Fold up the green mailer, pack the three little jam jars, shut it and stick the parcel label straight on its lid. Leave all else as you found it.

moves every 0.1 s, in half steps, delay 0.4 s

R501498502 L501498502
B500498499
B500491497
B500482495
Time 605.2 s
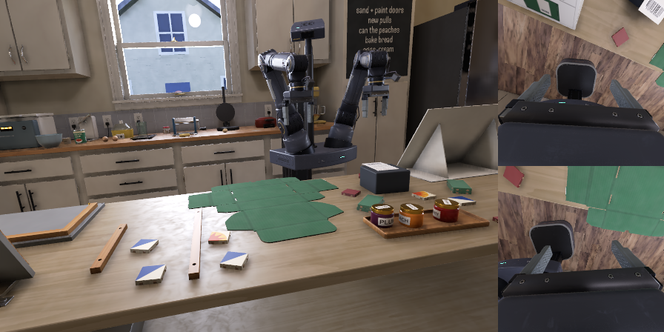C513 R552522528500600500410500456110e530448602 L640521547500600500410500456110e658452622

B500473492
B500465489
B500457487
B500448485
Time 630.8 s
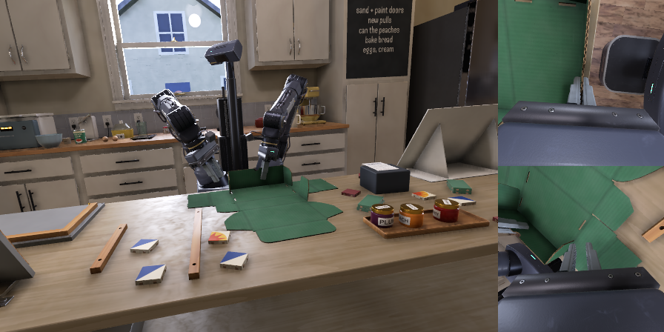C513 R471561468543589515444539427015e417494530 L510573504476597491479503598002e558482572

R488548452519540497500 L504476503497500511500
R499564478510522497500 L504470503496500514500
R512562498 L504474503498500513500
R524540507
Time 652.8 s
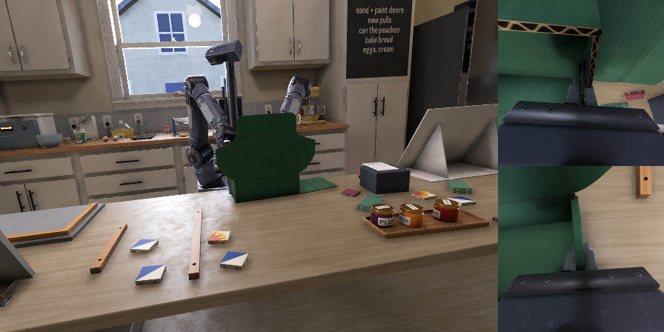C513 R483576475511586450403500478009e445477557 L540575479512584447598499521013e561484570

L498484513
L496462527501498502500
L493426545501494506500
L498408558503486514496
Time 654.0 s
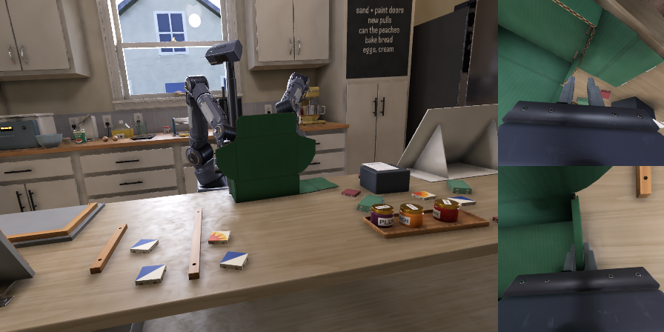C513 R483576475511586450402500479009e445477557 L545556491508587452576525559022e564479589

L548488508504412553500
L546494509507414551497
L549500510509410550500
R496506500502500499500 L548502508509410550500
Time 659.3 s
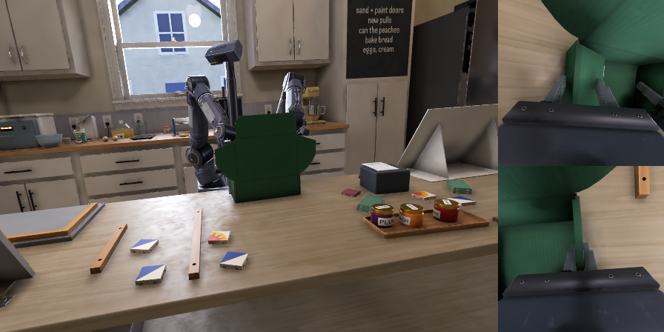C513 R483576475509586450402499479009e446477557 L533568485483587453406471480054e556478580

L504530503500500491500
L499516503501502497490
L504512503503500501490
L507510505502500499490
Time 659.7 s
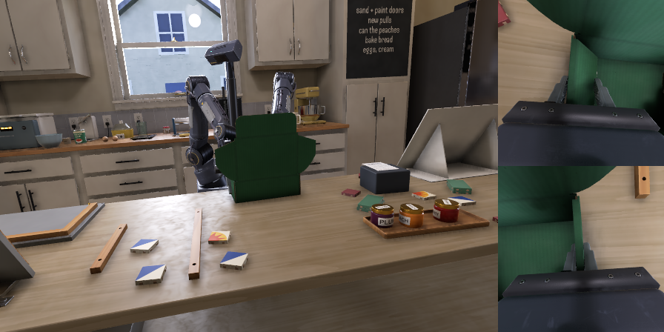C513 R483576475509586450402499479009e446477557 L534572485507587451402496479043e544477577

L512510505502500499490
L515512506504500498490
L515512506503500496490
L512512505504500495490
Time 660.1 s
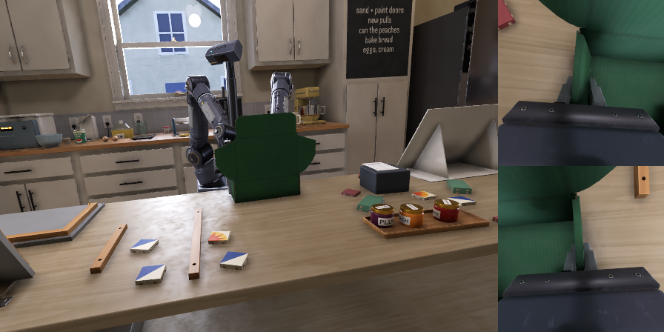C513 R483576475509586450402499479009e446477557 L536575486510586450402499479026e541477576

L511518503504498495490
L509524504504498495491
L506532503503500494492
L505536504504500495500
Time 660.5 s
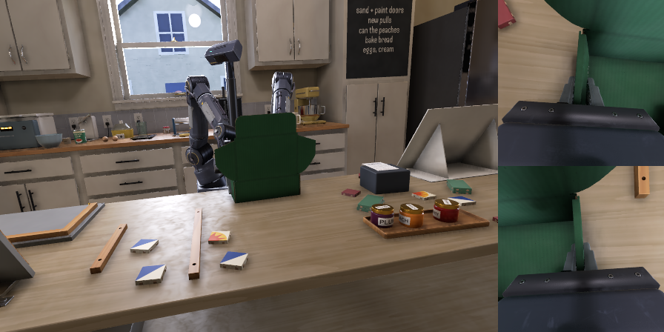C513 R483576475509586450402499479009e446477557 L537575486508586449402497479020e543477577

L501532502
hold
L503526501500498500497
L503524501500498500500
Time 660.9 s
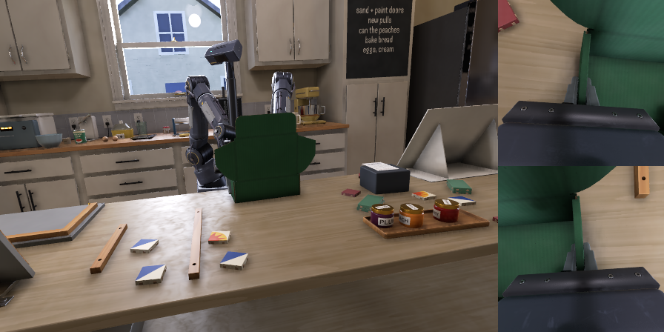C513 R483576475509586450402499479009e446477557 L538575486510586449402499479010e542477576

hold
hold
L503514501500498500521
R501508502501500502521 L503506501
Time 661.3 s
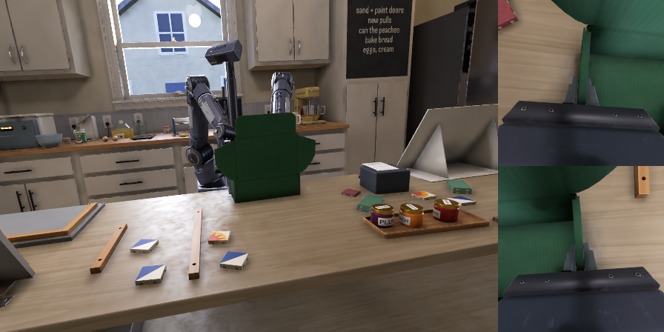C513 R483576475509586450402499479009e446477557 L538576487510587451402500479009e542477576

L503504501
hold
hold
L500504500
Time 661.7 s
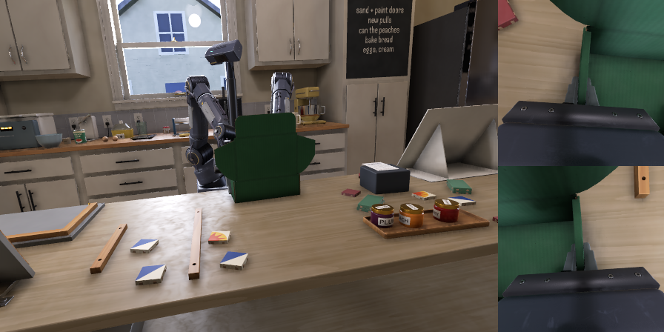C513 R483576475509586450402499479009e446477557 L538576487511587451402501479009e542477576

L500504500498500501500
hold
R500504500
hold
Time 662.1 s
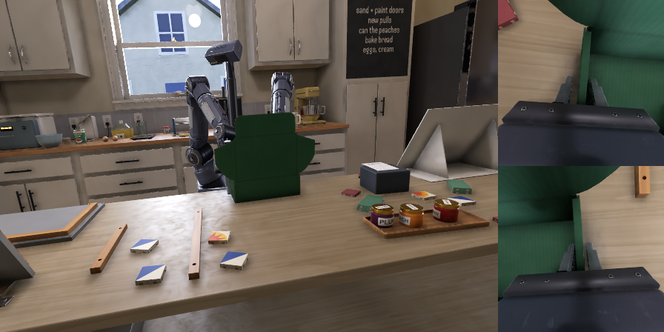C513 R483576475509587451402498479026e446477557 L538576487511587452402500479030e542477576

hold
R500500500e512498500 L503500501e490496499
R500490500e510488501 L503490501e490486499
R500474500e509472500 L500472500e494470497
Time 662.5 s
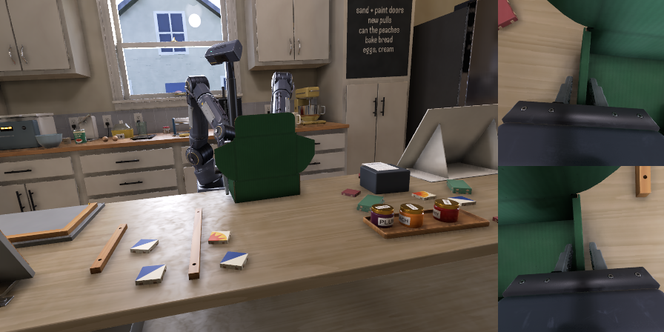C513 R483576475509587451402498479030e446477557 L538576487510587451402500479030e542477576

R498456501e503458501 L500454500e500458500
R499444503e497452504 L499444503e502454504
R499446503e496454502 L499446503e502456504
R498450501e498456501 L500450500e503456501
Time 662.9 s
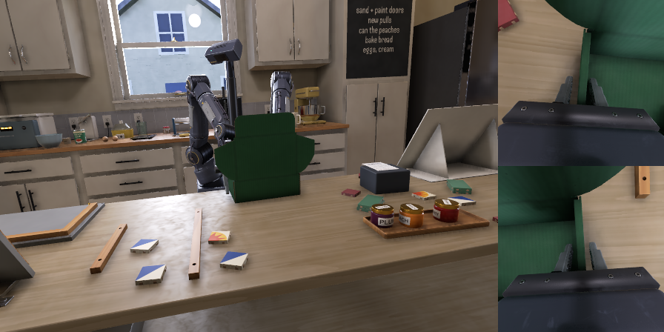C513 R483575475509587451402498479030e447476557 L538575486511587451402500479030e541476576

R498456501e501458497 L500456500e501458497
R500458500e503458496 L501458502e498458496
R501458502e503458496 L499458503e498458496
R501458502e504456498 L499456503e498456496
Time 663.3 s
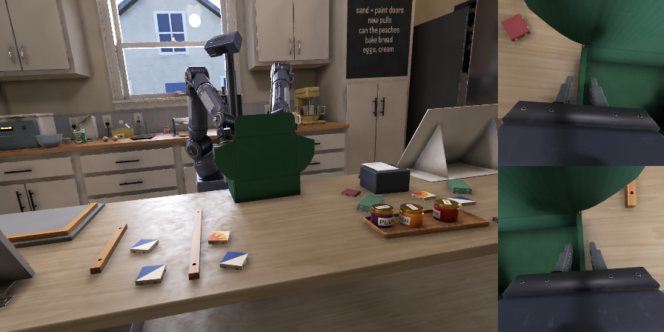C513 R483565475509587451402498479030e447467558 L538565487511586451402500479030e542467577

R499458503e502458499 L499458503e500458496
R499458503e504456498 L498458501e498458496
R499468503e506460494 L498468501e495460491
R498482501e508472493 L500480500e495472491
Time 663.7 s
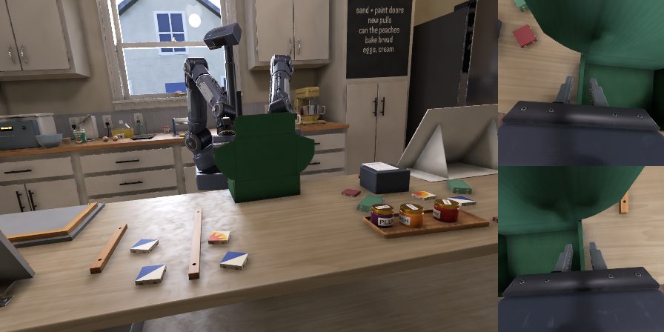C513 R483555474509587451402498479030e446458558 L538555486510586451402500479030e542458577

R498494501 L501494502
hold
hold
hold
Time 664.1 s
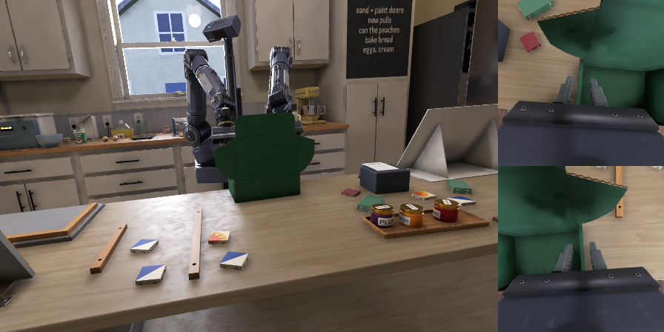C513 R483548475509587451402498479030e447449557 L538548486510586451402500479030e541449577

R491496505499490498500 L536494524502500508522
R479494507496478497504 L575488546504500516540
R463490511494464497500 L597486557504500520540
R453488514493452495506 L590486553502502520540
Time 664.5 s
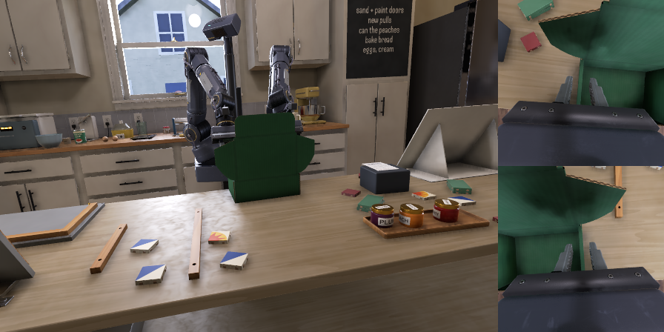C513 R483548475509587451402498479030e448448557 L538548486510587451402500479030e541448576

R449488514492450493500e386506503 L555490534500502513540
R450488513492452493500e403510510 L525494516500500504534
R458490514493456495503e422512511 L502498504
R458488514493456495500e429512511
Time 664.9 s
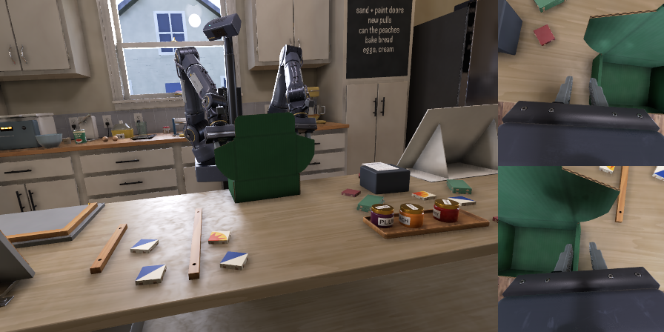C513 R478547476519585451408499462034e438447557 L553546494501588453403490479034e554448584

R456490515492456498500
R454488516491454496503
R449488519491448496500
R443486520490442494500
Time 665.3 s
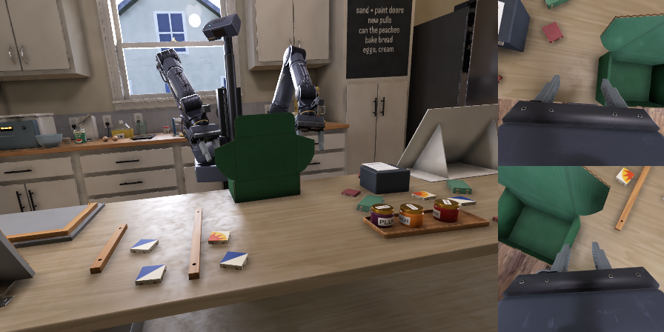C513 R469544479538581456425500434039e417449559 L558545497497588453403486479075e560448589

R438484520489440492500
R436484521489438492505
R435486524489438492500
R436488525490440494503
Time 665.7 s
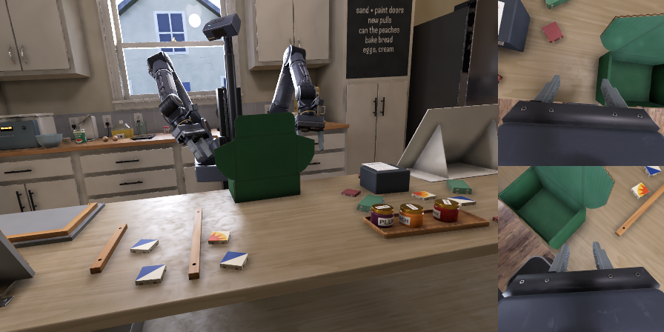C513 R459542482554578467451497413042e407451562 L558545497498588453403486479075e560448589

R435488526490440494500
R444490523491448496500
R469494514495470496500
hold
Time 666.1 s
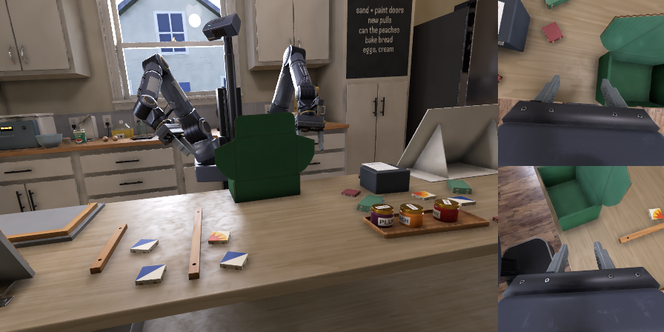C513 R447539486567573485487492401047e403453560 L558545497498588453403486479075e560448589

R502498504500498500500
hold
hold
hold
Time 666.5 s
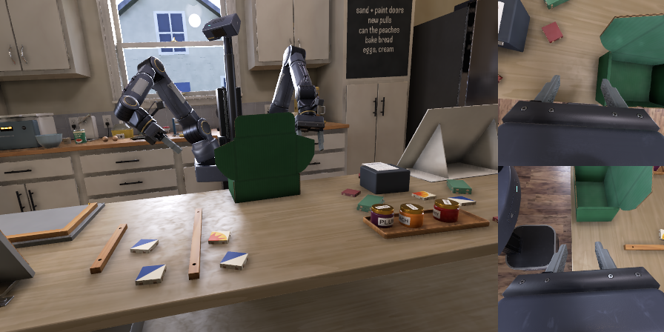C513 R437538490571570505520486403050e399457555 L558545497498588453403486479075e560448589

hold
hold
R504500503
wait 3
B502502500
B510508500
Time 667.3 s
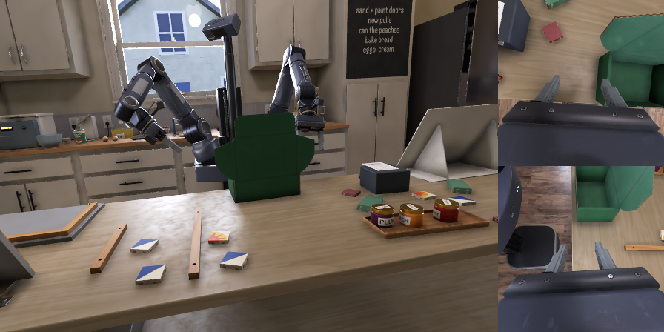C513 R437538490571570505521486403050e399457555 L558545497498588453403486479075e560448589

B523517501
B535525501
B543531501
B545533501
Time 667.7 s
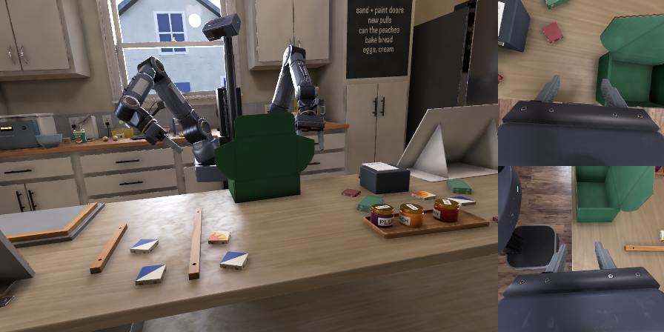C513 R437538490571570505520486403050e399457554 L558545497498588453403487479075e560448589

B540529501
B531523501
B518513500
hold
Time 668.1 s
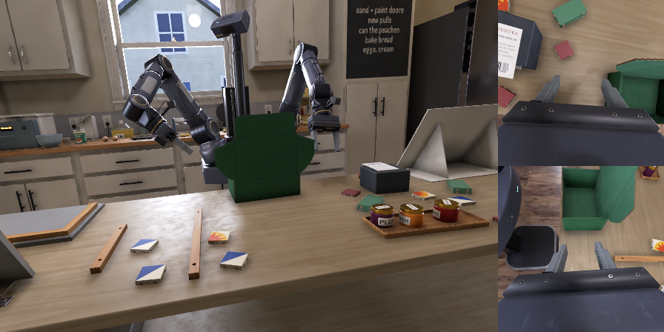C513 R452538477571570505521486403050e411457544 L572545485498588453403486479075e572448579

hold
hold
hold
hold
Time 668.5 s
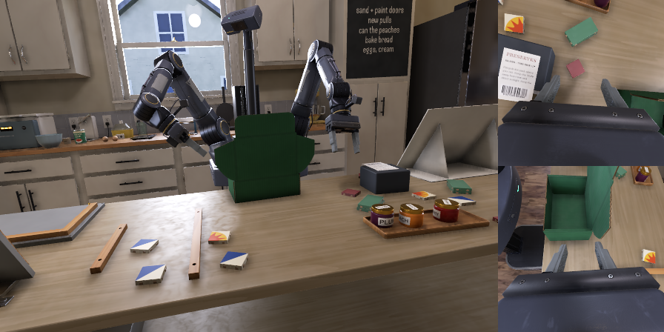C513 R463538468571570505521486403050e423457533 L583545476497588453403486479075e584448568

hold
hold
L502502483500496500500
L505508459501490497500
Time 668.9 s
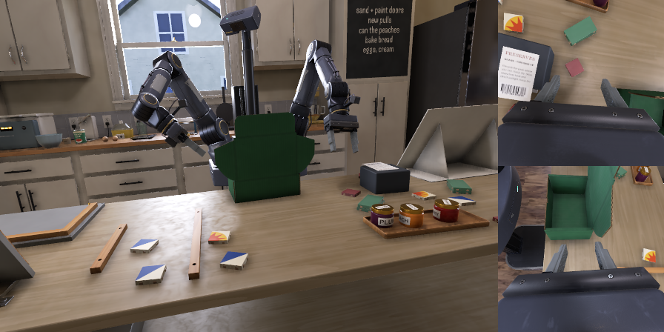C513 R461538468571570505521486403050e423457533 L582545476498588453403486479075e584448568

L509516425502482495500
L510522397502476495500
L509524383501474493500
L508522382501474493500
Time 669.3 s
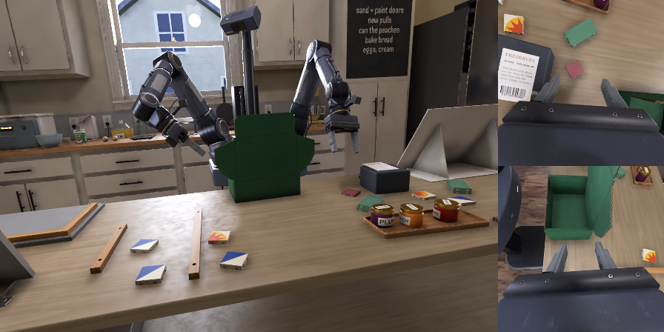C513 R461538468571570505521486403050e423457533 L582545475498588453403486478075e584448567

L503522380502472492500
L495522382501472493500
L481522378501472493500
L475520384501474493500
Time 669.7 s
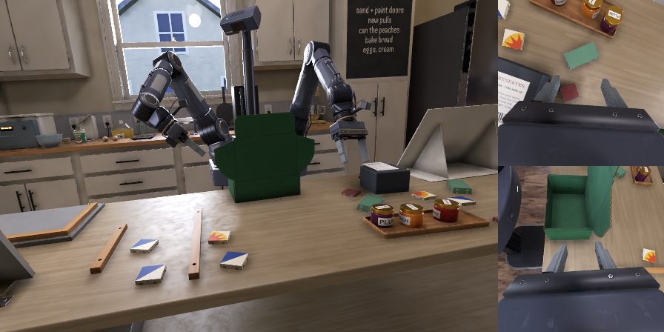C513 R462538468571570505521486403050e423457533 L584550452510589456408491461075e576453547

L472518394501478493500
L477516408500480496500
L481512428500484496500
L491508462
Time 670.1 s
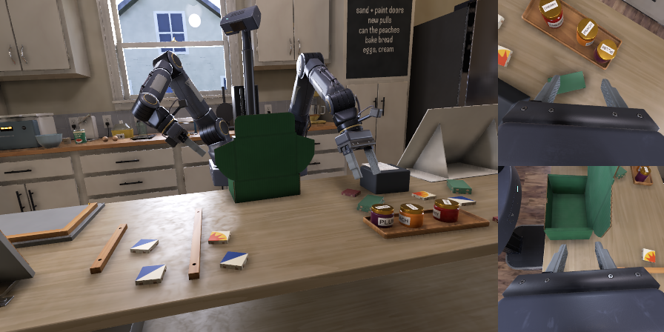C513 R461538468571570505521486403050e423457533 L582555428523589461417497444075e564466524

L496500489
hold
hold
hold
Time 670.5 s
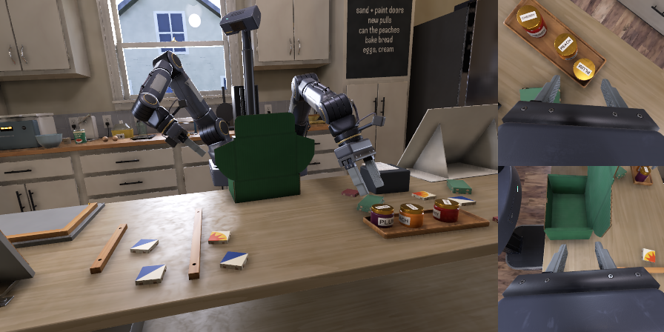C513 R461538468571570505521486403050e423457533 L577559410531589466425501434075e556487508

L508518493
L516538487
L521552484
L520550482
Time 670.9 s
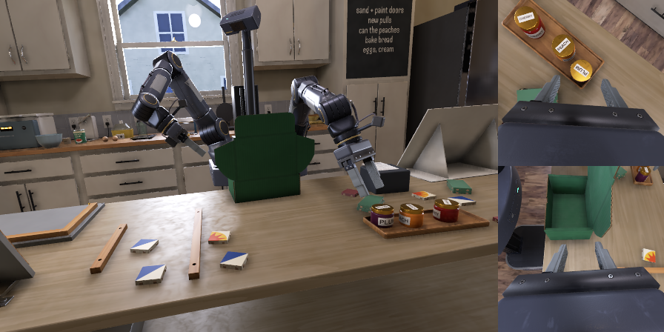C513 R461538468571570505521486403050e423457533 L576559410531588465425500434075e555490507

L518548483
L517546486
L512530493
hold
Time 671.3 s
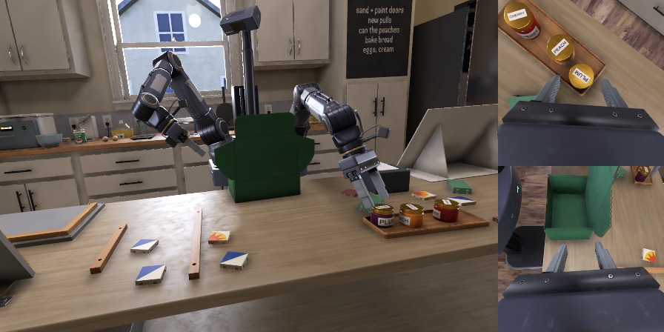C513 R461538468571570505521486403050e423457533 L579566406531588465425500434075e556495504

L501498502
L501496502500500500460
L501498502500500500460
L502498504498500501460
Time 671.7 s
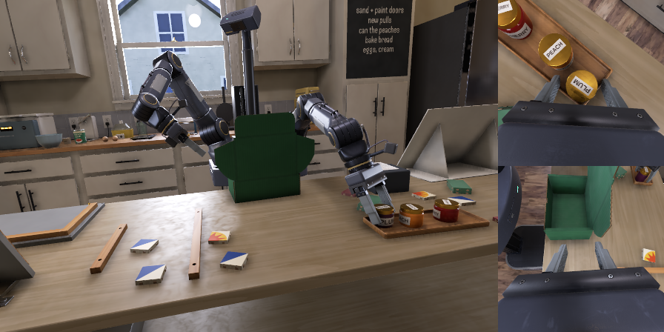C513 R461538468571570505521486403050e423457533 L582574404531588465425500434075e559505501

hold
L502498504500500500460
L502500504500500500490
L501498502500500500490
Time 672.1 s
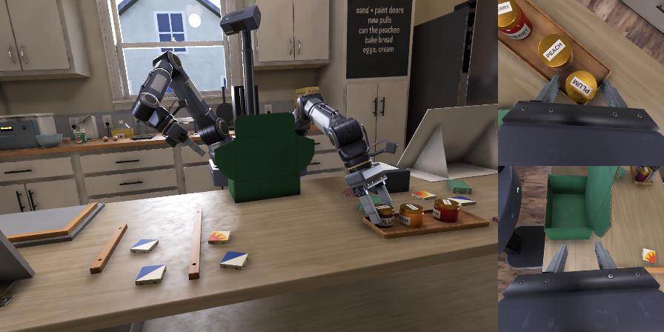C513 R461538468571570505521486403050e423457533 L582574404531588465425500434068e559505501

L501498502500500500490
hold
hold
L502498504
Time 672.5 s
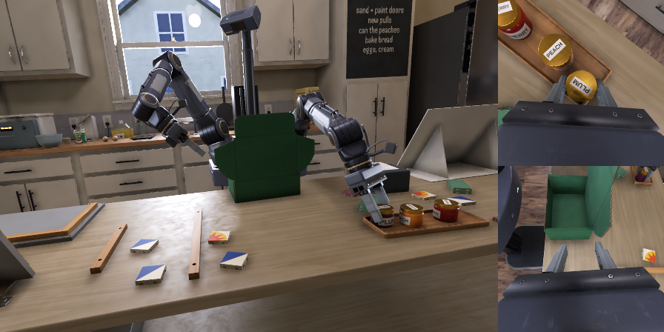C513 R461538468571570505521486403050e423457533 L582574404531588464425500434051e559505501

hold
hold
hold
hold
hold
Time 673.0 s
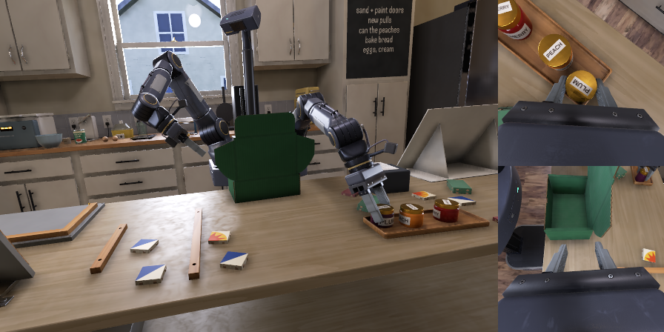C513 R461538468571570505521486403050e423457533 L582574404531588465425500434051e559505501

L502498504
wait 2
L502476504
L502450508
L496416525
L490400549
L487406577500502500500
L487430598500504500500
L488460616501506502500
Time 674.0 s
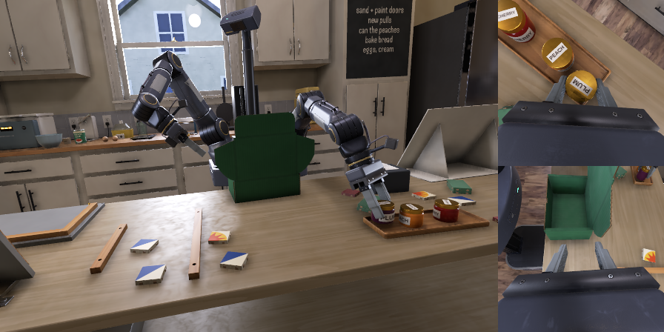C513 R461538468571570505521486403050e423457533 L582570404531588465425500434051e559502502

L490480628503510501500
L492494636502512499500
L493500638502514499500
L491502639501512502500
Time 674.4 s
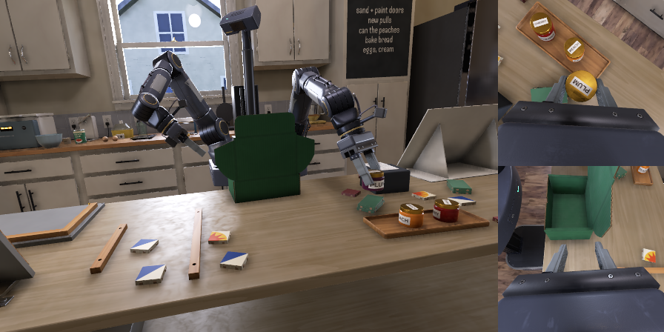C513 R461538468571570505521486403050e423457533 L580552417531588464424500435051e557478514

L492500636501512502500
L489500634502520499500
L485500631502528499500
L476502606502542499500
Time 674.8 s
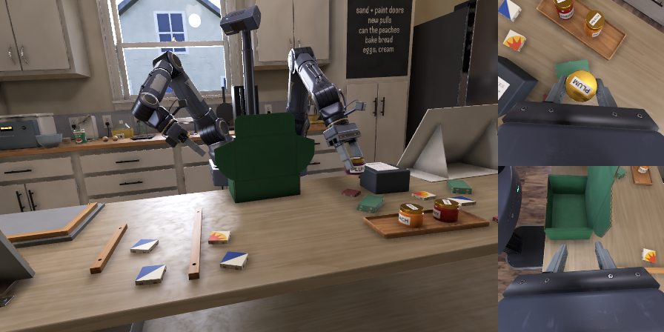C513 R461538468571570505521486403050e423457533 L578550444528588461419500442051e557458534

L466502580502556499500
L461500558502566499500
L461498549500568500500
L461498546500568500500
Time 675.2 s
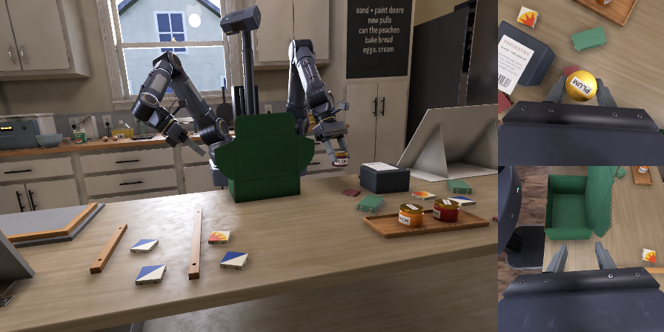C513 R461538468571570505521486403050e423457533 L576550471522588458412500453051e562447555

L460498544500566500500
L455498543500568500500
L445500541500568500500
L418500524500566500500
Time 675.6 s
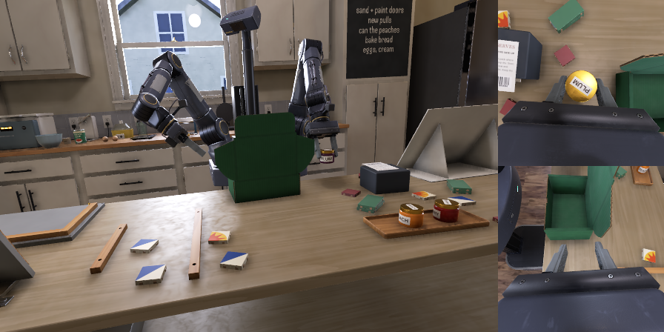C513 R461538468571570505521486403050e423457533 L568550485502588453400500495051e576446570

L388500504500562500500
L367498486500558500500
L364498481500552500500
L364498481500548500500
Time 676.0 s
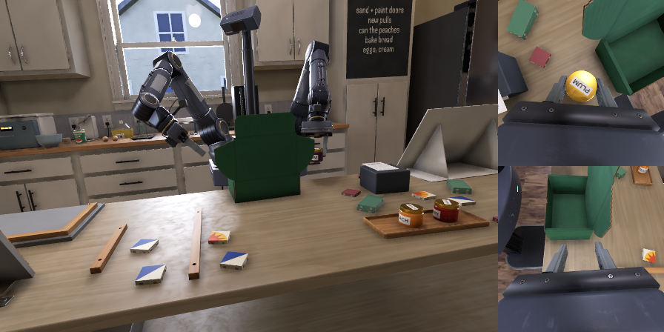C513 R462538468571570505521486403050e423457533 L559550493481588457409500541051e585447576

L366498480500548500500
L365498478498548501500
L368500479498548501500
L376510481500544500500
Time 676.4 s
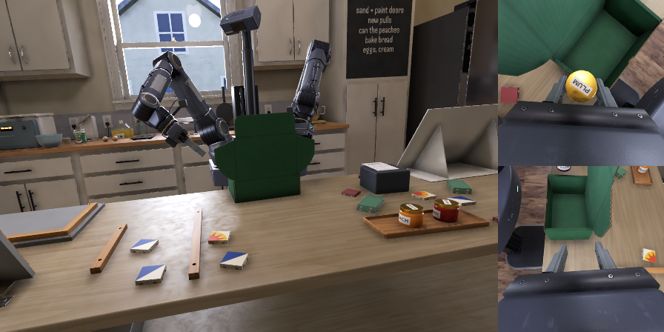C513 R461538468571570505521486403050e423457533 L534551492466588468433500574051e582448564

L390522482500540500500
L425548488498526501500
L469574497
L496580500498502501500
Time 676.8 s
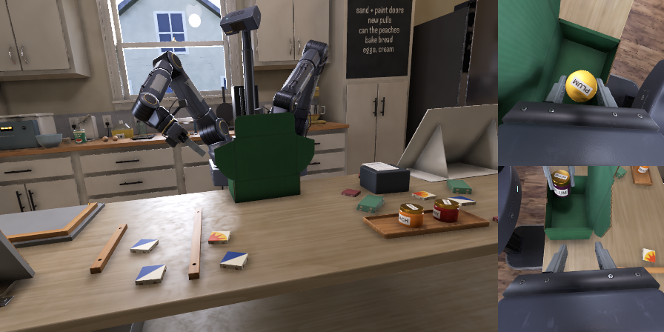C513 R461538468571570505521486403050e423457533 L506551488457588482461500592051e573452546

L503572501
L503560501
L501546502500500500513
L501524502
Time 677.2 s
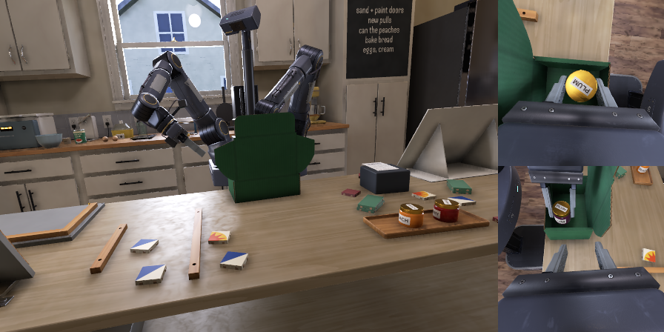C513 R461538468571570505521486403050e423457533 L490560485454588490480500598051e564460531

L501508502
hold
hold
hold
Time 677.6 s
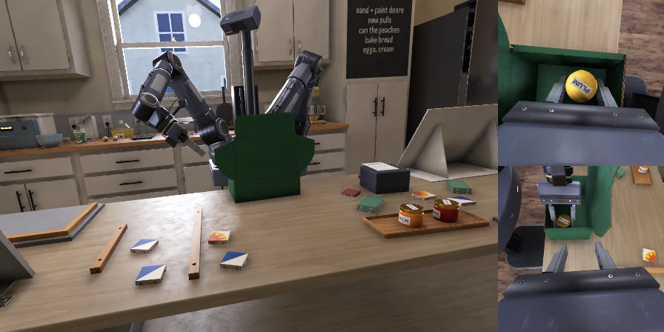C513 R461538468571570505521486403050e423457533 L490573485454588491480500598051e562467524

hold
hold
L501480502
L501456502e501476527
